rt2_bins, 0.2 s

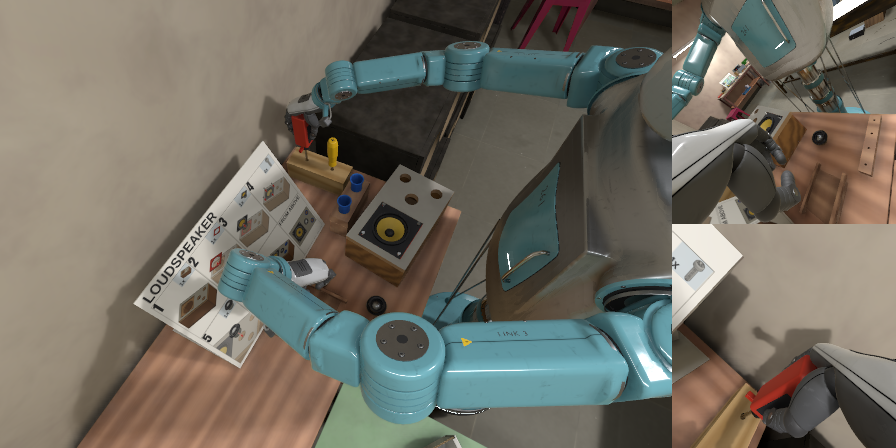R 682 -230 987, 1 0 -100, 99 -13 1, 36, tips 16 20 124, 21 70 125, 5 71 125. L 502 201 1004, 0 0 -100, 63 78 0, 5, tips 17 -33 107, 18 -61 108, 6 -44 74. Base. Camera 378 436 1734, 15 -48 -87, -95 -30 0

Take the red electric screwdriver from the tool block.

0 127 129 155 128 129 128 199 128 128 128 128 128 128 128 128 128 128 128 128 128 128 128 243 128 128 128 128 128 128 128 128 128 128 128 128
